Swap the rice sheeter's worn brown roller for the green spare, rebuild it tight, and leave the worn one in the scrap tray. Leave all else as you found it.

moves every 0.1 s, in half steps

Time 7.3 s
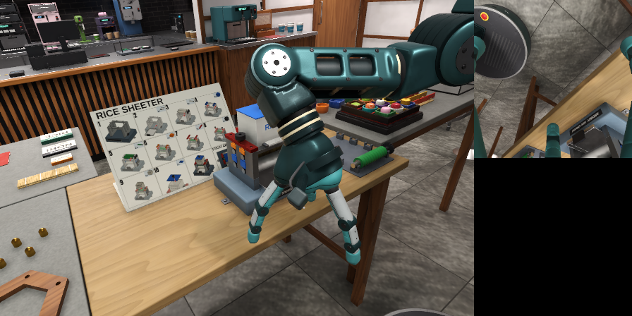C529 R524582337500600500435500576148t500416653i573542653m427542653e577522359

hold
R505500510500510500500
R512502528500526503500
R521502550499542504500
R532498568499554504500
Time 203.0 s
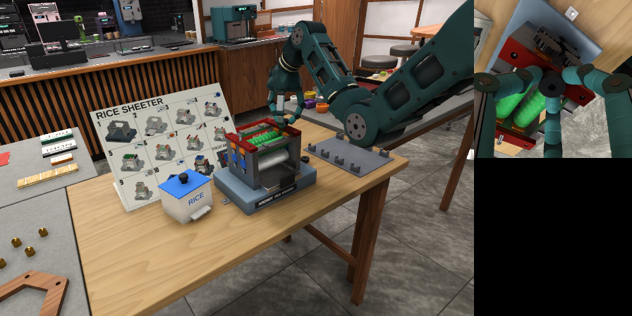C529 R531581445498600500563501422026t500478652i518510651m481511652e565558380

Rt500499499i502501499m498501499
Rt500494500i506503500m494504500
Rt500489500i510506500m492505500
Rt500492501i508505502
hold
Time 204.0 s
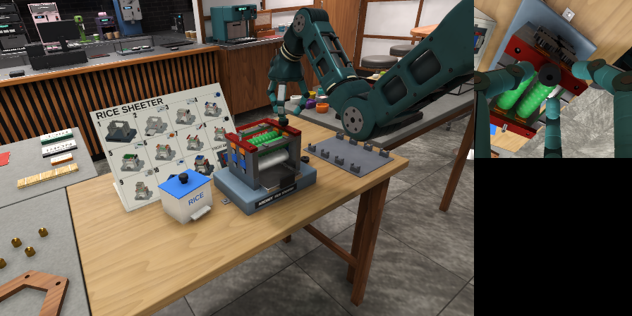C529 R533573447499600501564501423048t500468652i528516653m472516653e564556383

R542490531499484499500
R551514540500482500500
R551544542501478501500
R545568540500476500500
R536584534500476500500
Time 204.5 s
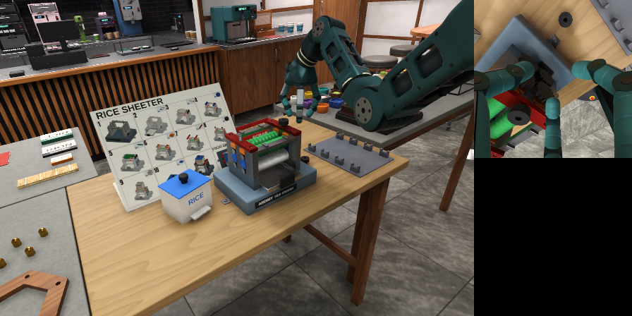C529 R545583457499600499577500436048t500468652i528516653m472516653e572554388

R529592530500478500500
R523596525501482501500
R522598523503484500500
R520598519503486500500
R517590517501486501500
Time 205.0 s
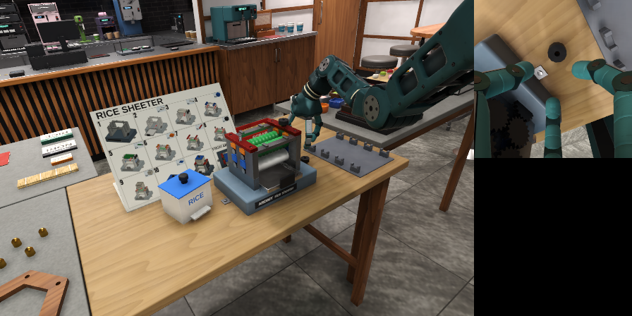C529 R551609463499600500586501449048t500468652i528516653m472516653e577554389

R510572510500488500500
R506552506501492499500
R503526503
R500508500
hold
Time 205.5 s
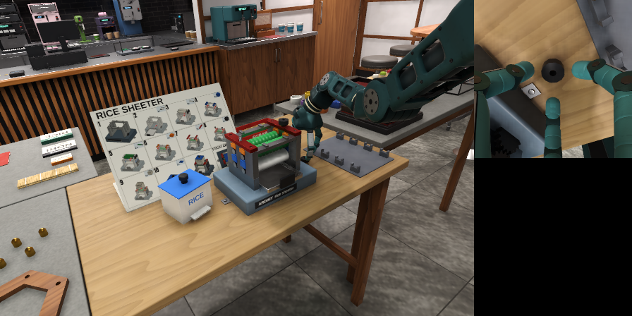C529 R552618464500600500589500454048t500468652i528516653m472516653e577551392

hold
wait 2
R500502500
R499502501
hold
hold
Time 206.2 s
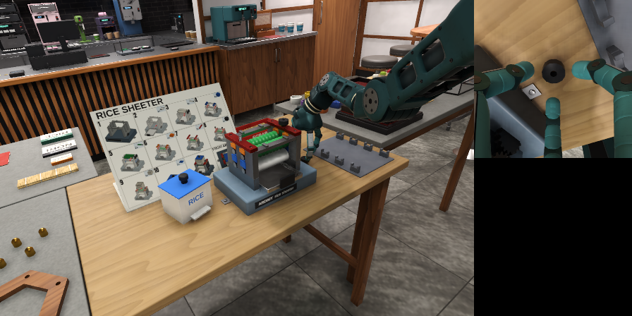C529 R552618465500600500589500454048t500468652i528516653m472516653e577551392

R500502500
R501514501500498500500
R501524501
R501528501
R500528500
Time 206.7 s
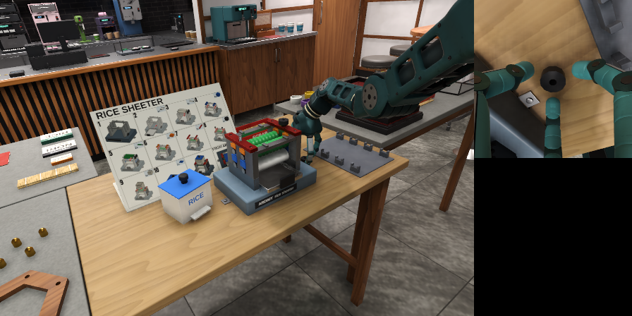C529 R552623465500600500589500455048t500468652i528516653m472516653e577549394

R500516500
R500504500
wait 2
Rt500505501i495497500m506497500
R501500499t500510501i490494500m510494500
Rt500512500i489494500m511494500
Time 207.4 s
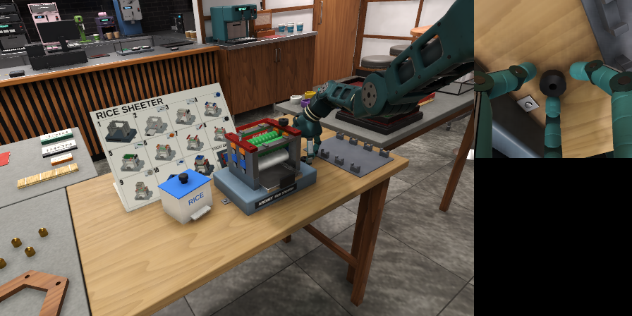C529 R552625465500600500589500455039t500473653i524514653m476514653e577549394

Rt500504498i496498498m504497498
Rt500507497i491495496m509495496
Rt500503499i496498499m504498499
Rt500507498i492495497m508495497
Rt500510496i487493494m513492494
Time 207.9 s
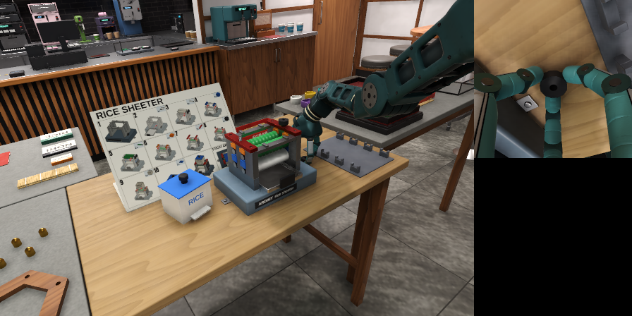C529 R552625465500600500589500455025t500479652i518510652m482510652e577549394

Rt500511496i486492493m515492493
hold
R499494499m514492493
R499484499
R500466500500498500500
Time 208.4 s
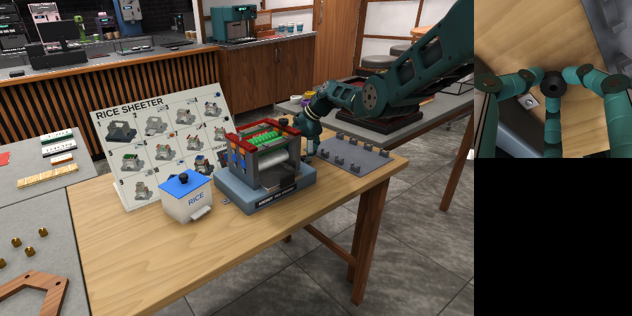C529 R552623465500600500589500455024t500480652i517510652m483510652e577549393

R499448499500496500500
R494428500500492500500
R486410500500488500500
R477400501500484500500
R467398499499480499500
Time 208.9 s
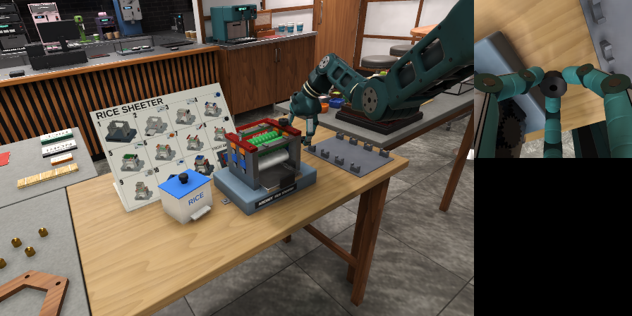C529 R549603465499600501593501463024t500480652i517510652m483510652e577550393

R457402495499476499500
R446408490497472500500
R437418485499468501500
R429424476500466500500
R425436465500466500500
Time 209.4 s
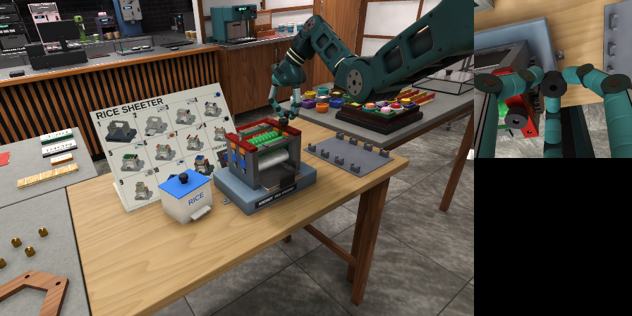C529 R537582462500600500599501485024t500480652i517510652m483510652e568541398

R424444455500466500500
R424454444499468499500
R425464434499470499500
R430476426499472501500
R433486420499472501500
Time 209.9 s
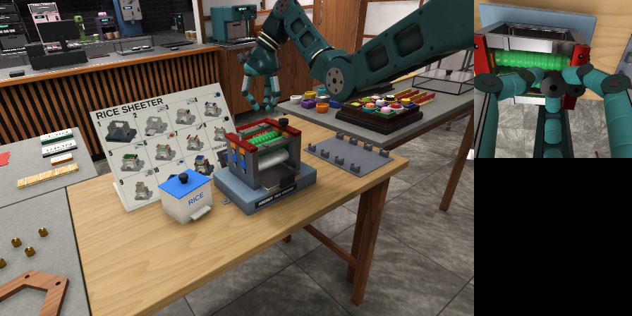C529 R515568446500600500598500518024t500480652i517510652m483510652e557540395

R435496417500474500500
R437508418499478499500
R446516429497482500500
R459520447499486501500
R477516470499490501500
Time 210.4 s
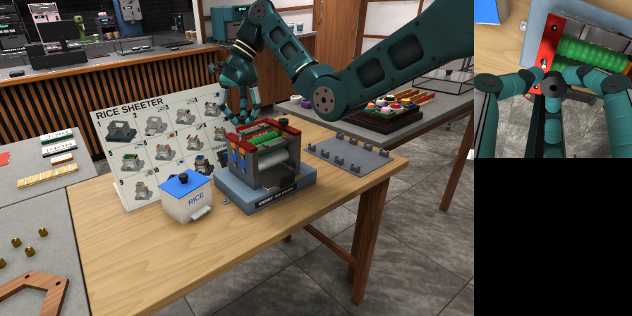C529 R500570426500600500593500536024t500480652i517510652m483510652e549546385

R491508486
hold
R501500501
hold
hold
